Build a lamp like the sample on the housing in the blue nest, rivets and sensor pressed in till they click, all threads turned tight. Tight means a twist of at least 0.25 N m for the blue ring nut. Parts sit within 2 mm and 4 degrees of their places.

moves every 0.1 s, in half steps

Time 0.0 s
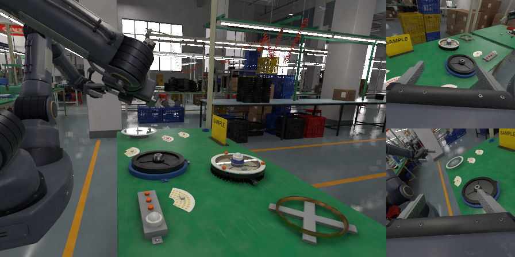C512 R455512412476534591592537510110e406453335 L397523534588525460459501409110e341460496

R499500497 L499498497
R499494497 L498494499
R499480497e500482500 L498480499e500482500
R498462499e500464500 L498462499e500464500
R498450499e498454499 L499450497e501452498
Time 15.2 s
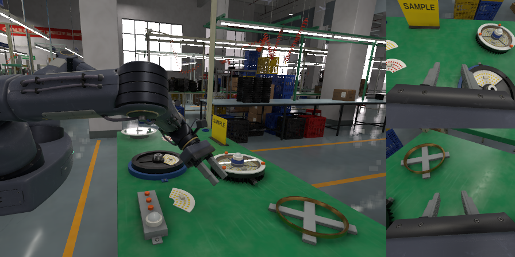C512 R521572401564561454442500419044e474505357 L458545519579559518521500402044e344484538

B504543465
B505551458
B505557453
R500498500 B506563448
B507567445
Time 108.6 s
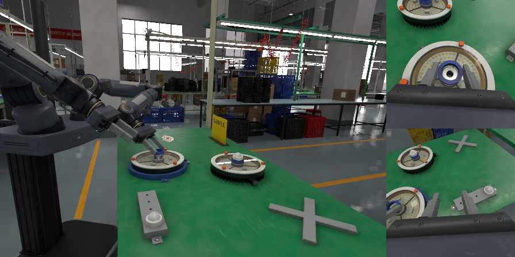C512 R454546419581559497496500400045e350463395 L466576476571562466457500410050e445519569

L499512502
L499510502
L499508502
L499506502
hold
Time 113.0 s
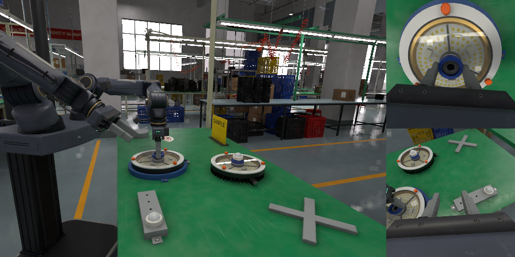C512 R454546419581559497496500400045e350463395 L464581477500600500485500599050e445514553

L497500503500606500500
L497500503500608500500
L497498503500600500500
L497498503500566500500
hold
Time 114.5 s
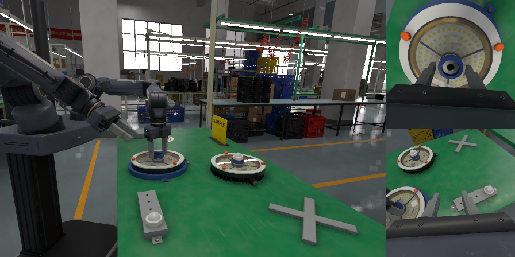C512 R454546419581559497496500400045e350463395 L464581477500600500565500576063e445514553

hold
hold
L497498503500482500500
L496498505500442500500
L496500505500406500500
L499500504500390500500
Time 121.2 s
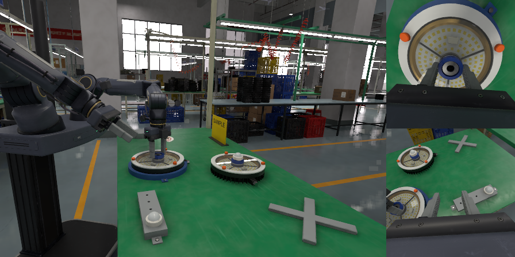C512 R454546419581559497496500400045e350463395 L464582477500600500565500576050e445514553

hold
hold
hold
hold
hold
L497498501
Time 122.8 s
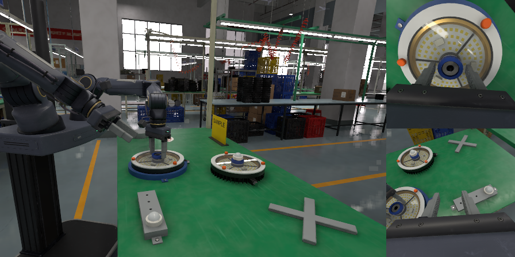C512 R454546419581559497496500400045e350463395 L464582477499600500418499557063e445514553

L499498504500386500500
L499498502500386500500e502500501
L499498502500386500500
L499500502500388500500
L499498502501388498500e502502501
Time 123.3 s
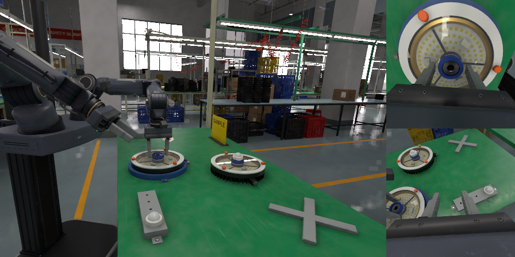C512 R454546419581559497496500400045e350463395 L464582477499600500408499460063e445513553

L497498501501386498500
L497498501500388500500
L499498502500388500500
L499498502500386500500
L497498501500386500500e500502500
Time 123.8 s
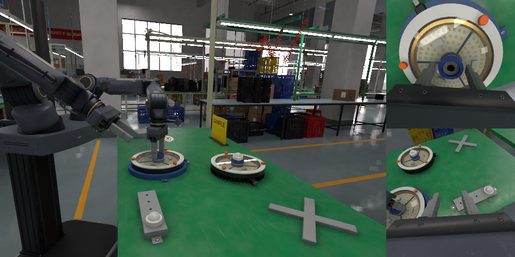C512 R454546419581559497496500400045e350463395 L464581477500600500483500401063e445512553

L497500503500386500500
L497500503500386500500
L499498502500386500500
L499498502500386500500e500502500
L499498502500386500500
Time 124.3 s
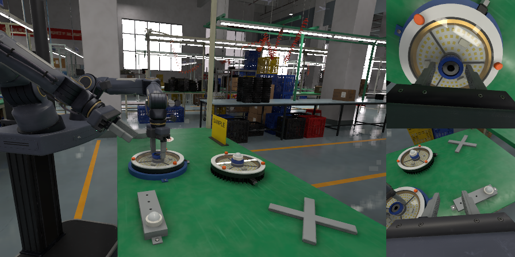C512 R454546419581559497496500400045e350463395 L464582477500600500574500433063e445512553

L497498503500386500500
L497498501500402500482
L499498502500444500500
hold
L499498502
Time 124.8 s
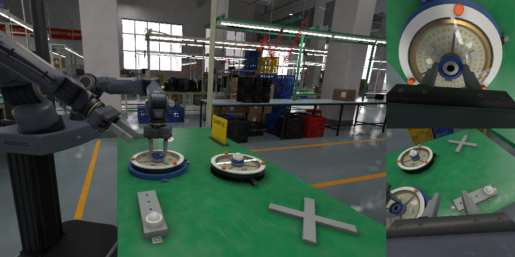C512 R454546419581559497496500400045e350463394 L464581477500600500599500483050e445511553

hold
hold
L497498503500518500493
L497500503500558500504
L497500503500596500500e501512498
L497500503500610500500
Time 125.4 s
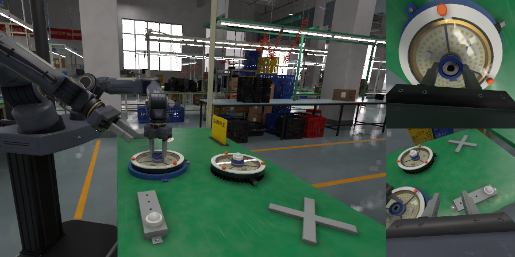C512 R454546419581559497496500400045e350463395 L464582477500600500591500459049e445511553

L497500503500616500500
L497500503500614500500
L497500503500614500500
L497500503500614500500e501510498
L497500503500614500500
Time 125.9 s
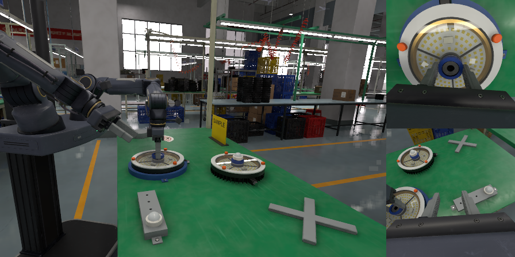C512 R454546419581559497496500400045e350463395 L464582477500600500504500400049e445512552

L497500503500616500500
L497500503500616500500
L497500503500616500500
L497500503500614500500e501508503
L497500503500614500500
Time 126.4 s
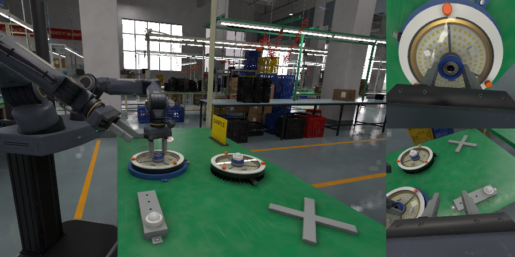C512 R454546419581559497496500400045e350463395 L464582477500600500418500443049e445513553

L497500503500616500500
L497500503500614500500
L499500504500616500500e499510502
L499500504500616500500
L499500504500614500500
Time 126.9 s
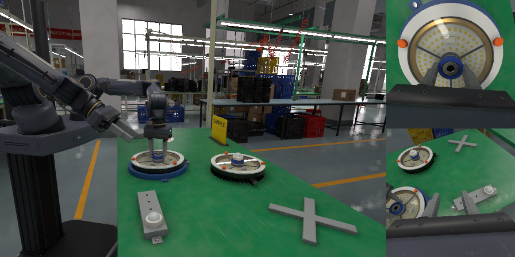C512 R453546419581559497496500400045e350463395 L464582477500600500409500540049e445514553

L499500504500612500500
L499500504500612500500
L499500504500612500500e499510502
L499500504500614500500
L499500504500612500500
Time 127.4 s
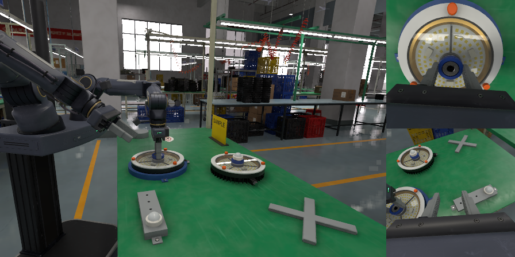C512 R454546419581559497496500400045e350463395 L464582477500600500484500599049e445515553

L499500504500614500500
L499500504500614500500
L499500504500596500500
L499500504500556500500
L499498504500520500500
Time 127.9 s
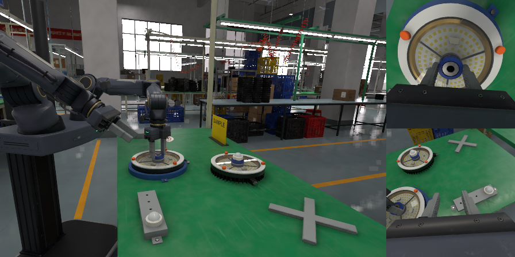C512 R454546419581559497496500400045e350463395 L464582477500600500563500577049e445514553

hold
hold
L499498504500500500513
hold
hold
hold
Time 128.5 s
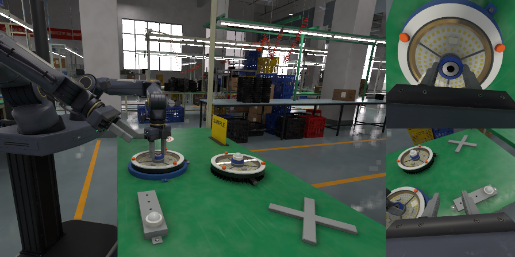C512 R454546419581559497496500400045e350463395 L464582477500600500565500576049e445514553

hold
L497498501
L498498499500482500500e500510496
L498500499500440500500
L499500502500404500500
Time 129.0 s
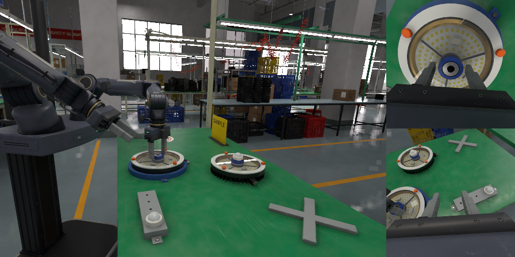C512 R454546419581559497496500400045e350463395 L464582477500600500558500582062e445515553

L499498504500390500500
L499498504500386500500e499500502
L497498501500388500500
L499498502500386500500
L499498502500388500500e499502502
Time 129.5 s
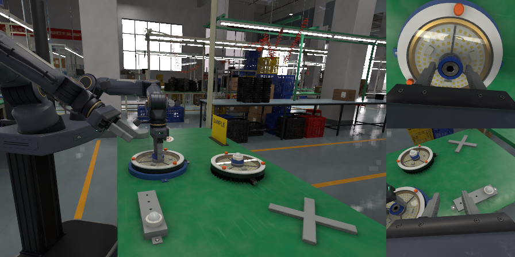C512 R454546419581559497496500400045e350463395 L464582477500600500465500594062e445514553

L499498502500386500500
L497500501500386500500
L497498501500386500500
L499498504501386498500e499502502
L499498502501384498500
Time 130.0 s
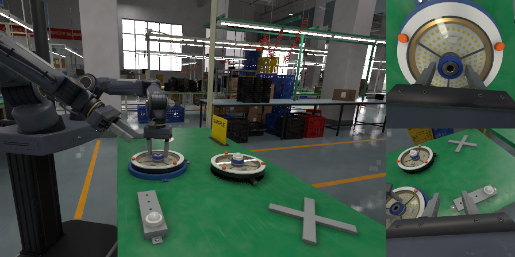C512 R454546419581559497496500400045e350463395 L464582477500600500401499510062e445514553

L499500502500386500500
L499498502498388499500
L499498504500386500500e501500503
L497498501500386500500
L497498501500388500500
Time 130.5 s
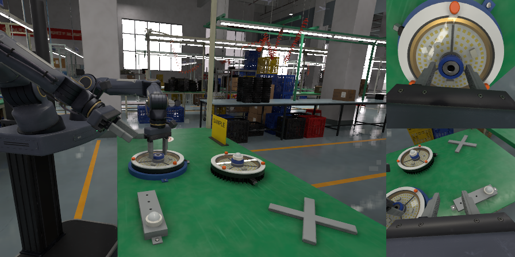C512 R454546419581559497496500400045e350463395 L464582477499600500438500421062e445513553

L499498502501386498500e501500498
L499498502500388500500
L497500501500388500500
L499498502500386500500
L497498503500388500500e501502498
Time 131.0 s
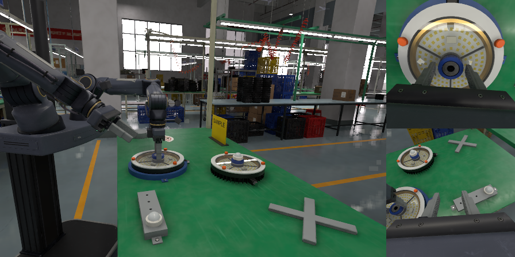C512 R454546419581559497496500400045e350463395 L464582477500600500534500406062e445512553

L499498504500388500500
L497500503500388500500
L499498502500386500500
L497498501500402500482
L499498502500442500500
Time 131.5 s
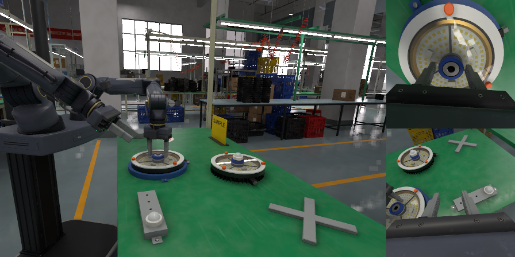C512 R454546419581559497496500400045e350463395 L464582477500600500595500468062e445511553

hold
hold
hold
hold
hold
L497498501500500500493
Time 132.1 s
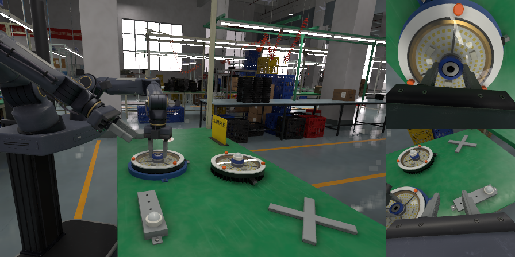C512 R454546419581559497496500400045e350463395 L464582477500600500598500483049e445511552

L497498501500516500504
L497498501500558500500e500510500
L497498501500594500500
L497498501500608500500
L497498501500612500500
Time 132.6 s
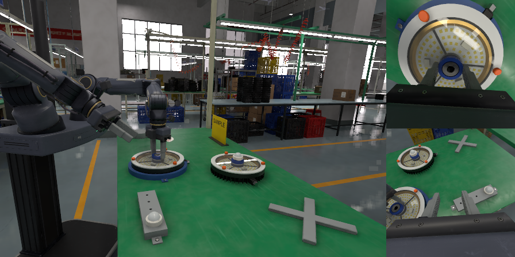C512 R454546419581559497496500400045e350463395 L464582477500600500568500427049e445512553

L497498503500612500500
L497498503500612500500e502512501
L497498503500610500500
L497498503500612500500
L497498503500610500500
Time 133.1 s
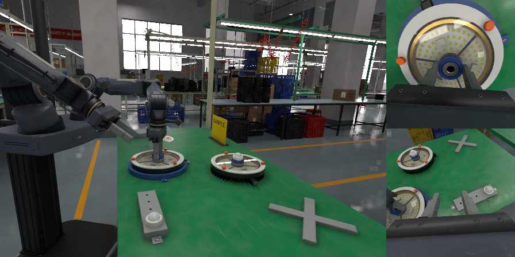C512 R454546419581559497496500400045e350463395 L464582477500600500477500403049e445513553

L497498503500612500500
L497498503500614500500
L497498503500612500500e502506501
L497498503500612500500
L496498505500612500500
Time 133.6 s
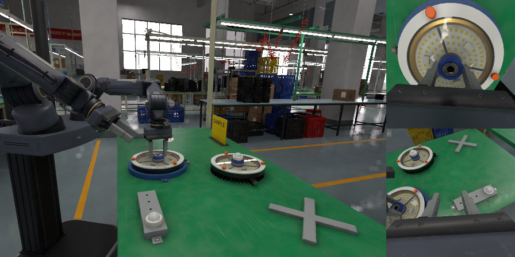C512 R454546419581559497496500400045e350463395 L464583477500600500406500466049e445513553

L496498505500612500500e499508502
L498498506500610500500
L498498506500610500500
L499498504500610500500
L499498504500612500500
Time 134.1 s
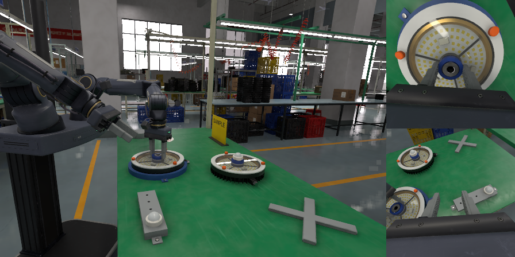C512 R453546419581559497496500400045e350463395 L464583477500600500420500559049e445514553

L499498504500612500500e499506502
L499498504500612500500
L499498504500612500500
L499498504498612499500
L499498504498610499500
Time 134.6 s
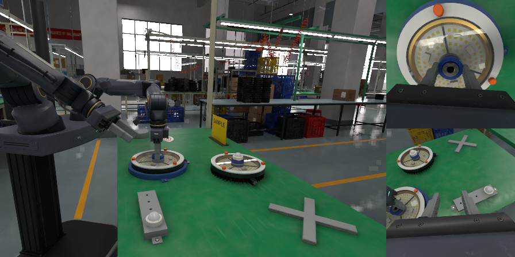C512 R454546419581559497496500400045e350463395 L464583477500600500495500600049e445514553

L499498504498600499500e500506504
L499498502498586499500
L499498502500570500500
L499498502500552500500
L499498502500530500500
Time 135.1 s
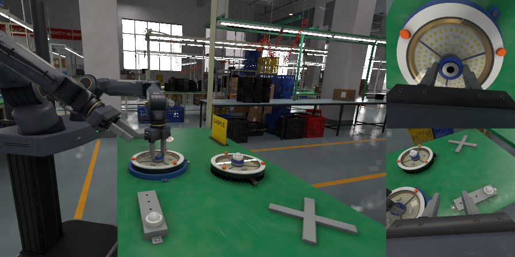C512 R454545419581559497496500400045e350462395 L464583477500600500561500579050e445515553

hold
L499498504500508500500
hold
hold
L499498504500506500513
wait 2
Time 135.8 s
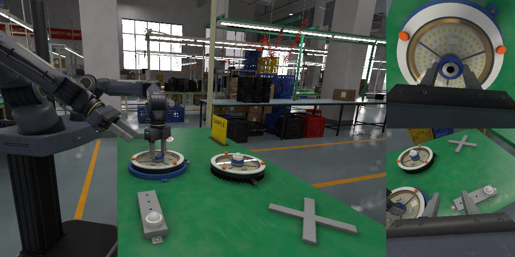C512 R454546419581559497496500400045e350463395 L464583477500600500563500578050e445515553

hold
hold
L497498501
R501502496500502500500 L497494501500496500500
R510510480499506502500 L497484501500480500500
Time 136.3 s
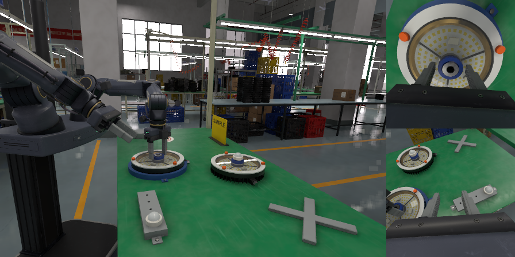C512 R454546419581559496495500400045e350463395 L464582477500600500562500578063e445514553

R520522460499512502505 L499470502498460499500
R532534439499518502500 L499454502498438499500e500480504
R541544421502524501509 L500444506500420500500e500476506
R544548414501526503500 L501440515500408500500e500470511
R543552410499526502510 L501442530500398500500e500468528
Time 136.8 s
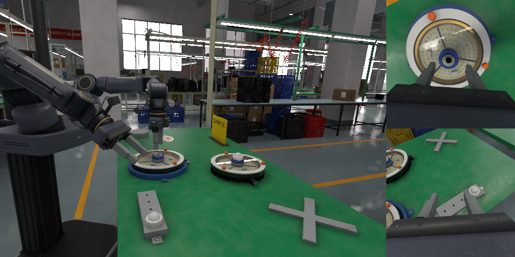C512 R464557400578561482477501403058e359472390 L464570479500600500501500600063e445508555

R545550412499526502500 L503448548500398500500
R542550413499526502503 L507460565499398502500
R543552416499526502500 L509468583499396502500
R535550432499520502500 L510476596500396500500
R525548458500512500500 L512478603498394499500e484478590
